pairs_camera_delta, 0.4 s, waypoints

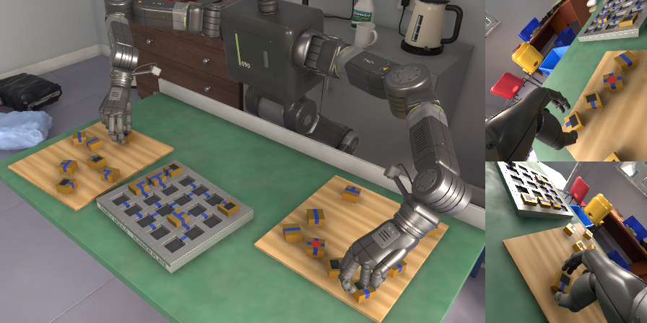R -349 -83 1308, 0 82 57, -20 55 -81, 44, tips 15 18 124, 24 77 125, 7 77 125, -10 40 66, -22 39 60. L 228 221 831, 0 82 57, 94 -19 28, 44, tips 15 -18 124, 24 -77 125, 6 -77 125, -10 -40 66, -22 -39 59. Base. Camera 704, 0 -82 -57

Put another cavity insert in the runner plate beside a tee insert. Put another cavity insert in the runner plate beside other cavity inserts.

R: position x=+0 y=+0 z=+0 grip=+1 thumb thumb_x=+0 thumb_y=+0 thumb_z=+0 index index_x=+0 index_y=+0 index_z=+0 middle middle_x=+0 middle_y=+0 middle_z=+0 ring ring_x=+0 ring_y=+1 ring_z=+0 little little_x=+0 little_y=+0 little_z=+0 | L: position x=+0 y=+17 z=+12 grip=+1 thumb thumb_x=+0 thumb_y=+1 thumb_z=+0 index index_x=+0 index_y=+0 index_z=+0 middle middle_x=+0 middle_y=+1 middle_z=+0 ring ring_x=-1 ring_y=+0 ring_z=+0 little little_x=+0 little_y=+0 little_z=+1 | base forward=+0 left=+0 turn_left=+0.0
